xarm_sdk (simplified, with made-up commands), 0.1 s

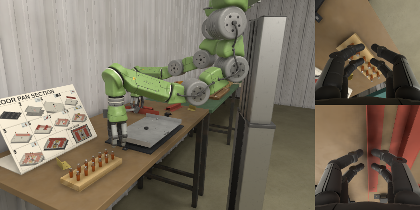R 548 -405 882, -1 0 -100, -34 -94 0, 16, tips 18 -16 146, 18 16 147, -18 16 146, -18 -16 147. L 464 340 970, 0 0 -100, -50 87 0, 13, tips 19 15 147, 18 -14 147, -18 -15 146, -18 14 147. Base. Camera 212 1151 1352, 12 -96 -27, -99 -13 2
right.set_servo_cartesian([547.5, -405.3, 882.2, -179.9, 0.4, -19.9])
right.set_gripper_position(105)
right.move_thumb(18.1, -15.8, 146.4)
right.move_index(18.4, 15.8, 146.5)
right.move_middle(-18.4, 15.9, 146.4)
right.move_ring(-18.4, -15.7, 146.5)
left.set_servo_cartesian([464.2, 339.8, 970.3, 179.9, -0.2, -150.1])
left.set_gripper_position(89)
left.move_thumb(18.6, 15.0, 146.9)
left.move_index(18.4, -14.2, 146.6)
left.move_middle(-18.4, -14.7, 146.4)
left.move_ring(-18.4, 14.4, 146.8)
base.move(0.0, 0.0, 0.0)

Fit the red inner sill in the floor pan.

right.set_servo_cartesian([547.5, -405.4, 881.8, -179.9, 0.3, -19.9])
right.set_gripper_position(85)
right.move_thumb(18.1, -13.8, 146.4)
right.move_index(18.4, 12.8, 146.5)
right.move_middle(-18.4, 13.9, 146.4)
right.move_ring(-18.4, -12.7, 146.5)
left.set_servo_cartesian([464.1, 339.9, 970.2, 180.0, -0.3, -150.1])
left.move_thumb(18.6, 15.1, 146.2)
left.move_index(18.4, -14.3, 146.7)
left.move_middle(-18.4, -15.3, 146.7)
left.move_ring(-18.4, 15.2, 146.3)
base.move(-0.1, 0.2, 0.0)
